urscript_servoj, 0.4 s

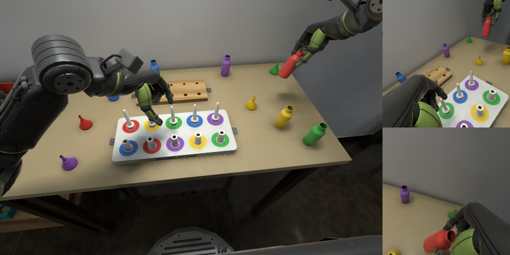R joints 62 58 -34 86 71 -83 32, 561 -376 166, -2 32 -95, 98 -17 -8, 18, tips 15 23 125, 16 68 126, 6 45 63, -10 43 55, -22 42 51. L joints 57 32 -42 126 63 -88 57, 407 25 153, -16 -37 -92, -92 40 0, 37, tips 15 -11 124, 15 -82 126, 6 -43 74, -10 -41 65, -21 -39 59. Torso joints 345. Base. Camera 96 -9 485, 60 -6 -80, -10 -99 0
servoj([1.0874, 1.0179, -0.5892, 1.5010, 1.2331, -1.4511, 0.5627]) # right
rq_move(207) # right
set_thumb([0.015, 0.023, 0.125]) # right
set_index([0.016, 0.068, 0.126]) # right
set_middle([0.006, 0.045, 0.063]) # right
set_ring([-0.010, 0.043, 0.055]) # right
set_little([-0.022, 0.042, 0.051]) # right
servoj([1.0015, 0.5577, -0.7298, 2.1909, 1.0993, -1.5443, 0.9938]) # left
rq_move(157) # left
set_thumb([0.015, -0.011, 0.124]) # left
set_index([0.015, -0.082, 0.126]) # left
set_middle([0.006, -0.043, 0.074]) # left
set_ring([-0.010, -0.041, 0.065]) # left
set_little([-0.021, -0.039, 0.059]) # left
set_torso([0.345])
set_base([0.000, 0.000, 0.0000])

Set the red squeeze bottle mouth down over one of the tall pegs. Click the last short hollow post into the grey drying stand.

servoj([0.9966, 0.9988, -0.4823, 1.6515, 1.4007, -1.4285, 0.8551]) # right
rq_move(247) # right
set_thumb([0.016, 0.036, 0.122]) # right
set_index([0.016, 0.057, 0.123]) # right
set_ring([-0.010, 0.043, 0.056]) # right
set_little([-0.021, 0.042, 0.051]) # right
servoj([0.8902, 0.6081, -0.5790, 2.1745, 1.1859, -1.4356, 1.1039]) # left
rq_move(156) # left
set_middle([0.006, -0.044, 0.074]) # left
set_ring([-0.010, -0.040, 0.066]) # left
set_base([0.000, 0.000, -0.0001])
